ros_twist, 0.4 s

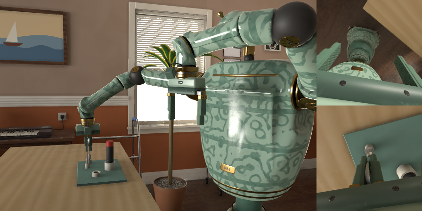R 359 -659 86, -3 0 -100, -91 41 3, 7. L 349 -19 316, 0 0 -100, 0 -100 0, 110. Base. Camera 914 530 432, -64 -76 -10, -77 64 2

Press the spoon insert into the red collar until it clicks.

right_twist: {linear: {x: -0.014, y: 0.060, z: 0.158}, angular: {x: 0.00, y: 0.00, z: 0.00}}
right_gripper: {position: 0.000}
left_twist: {linear: {x: 0.000, y: 0.000, z: 0.000}, angular: {x: 0.00, y: 0.00, z: 0.00}}
left_gripper: {position: 0.110}
cmd_vel: {linear: {x: 0.000, y: 0.000}, angular: {z: 0.000}}
